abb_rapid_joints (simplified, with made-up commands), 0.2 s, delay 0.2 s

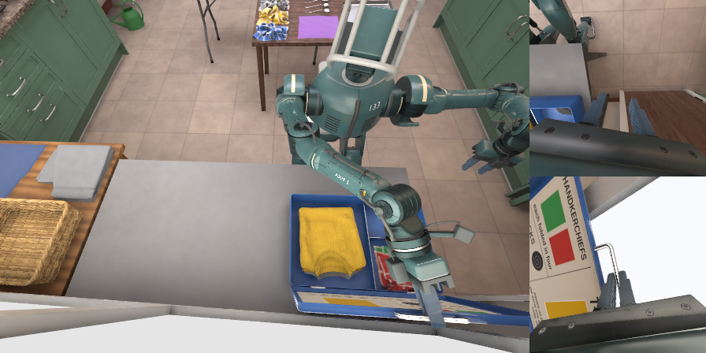R joints 114 -5 -80 29 78 -52 -63, 732 33 1225, 84 34 -42, 45 0 89, 8. L joints 99 97 -71 124 -74 113 -165, 277 418 973, 1 -2 -100, 25 97 -1, 41. Torso joints 279. Base. Camera 723 -242 1725, -46 -7 -89, -7 100 -5
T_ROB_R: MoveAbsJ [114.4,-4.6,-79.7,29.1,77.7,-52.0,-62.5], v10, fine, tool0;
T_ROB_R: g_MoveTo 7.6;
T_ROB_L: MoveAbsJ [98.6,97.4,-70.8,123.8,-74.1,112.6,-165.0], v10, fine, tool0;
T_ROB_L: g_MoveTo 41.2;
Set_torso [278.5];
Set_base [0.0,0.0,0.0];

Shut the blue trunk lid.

T_ROB_R: MoveAbsJ [116.0,0.9,-83.7,41.5,77.4,-54.2,-54.1], v300, fine, tool0;
T_ROB_R: g_MoveTo 5.0;
T_ROB_L: MoveAbsJ [98.5,97.4,-70.8,123.7,-74.1,112.6,-165.1], v10, fine, tool0;
Set_base [0.0,0.1,0.0];
